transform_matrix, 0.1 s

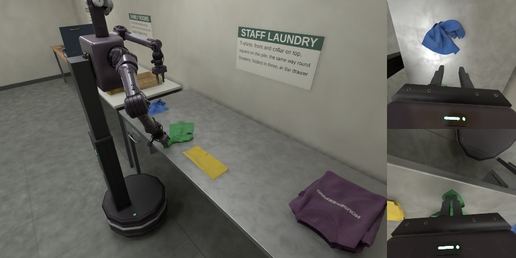R 222 -255 817, 38 17 -91, -41 91 0, 6. L 486 227 1066, 0 1 -100, 100 -2 0, 37. Base. Camera -302 -1340 1693, 48 69 -54, 81 -59 -4
right matrix: -0.832 -0.406 0.379 0.222 -0.370 0.914 0.169 -0.255 -0.415 0.001 -0.910 0.817; gripper: 0.006
left matrix: 0.016 1.000 -0.002 0.486 1.000 -0.016 0.006 0.227 0.006 -0.002 -1.000 1.066; gripper: 0.037
base: 0.000 0.000 0.000

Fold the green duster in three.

right matrix: -0.834 -0.407 0.373 0.217 -0.372 0.913 0.165 -0.257 -0.407 -0.001 -0.913 0.814; gripper: 0.008
left matrix: 0.016 1.000 -0.002 0.486 1.000 -0.016 0.006 0.226 0.006 -0.002 -1.000 1.065
